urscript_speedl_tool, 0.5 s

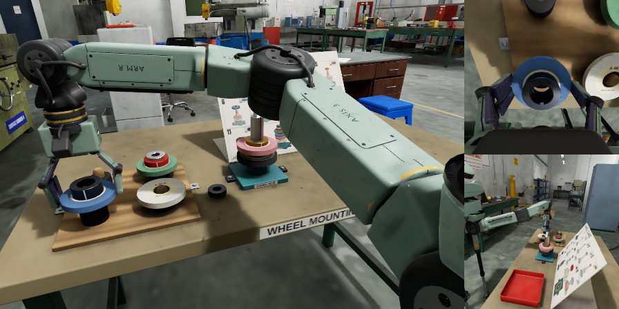R -287 298 476, 0 100 0, 96 0 28, 99. Base. Camera 359, -1 42 91, 100 3 0

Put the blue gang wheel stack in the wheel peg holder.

speedl(in_tool([0.000, 0.000, 0.041, 0.00, 0.00, 0.00]), a=5)
rq_move(64)
set_base([0.000, 0.000, 0.000])
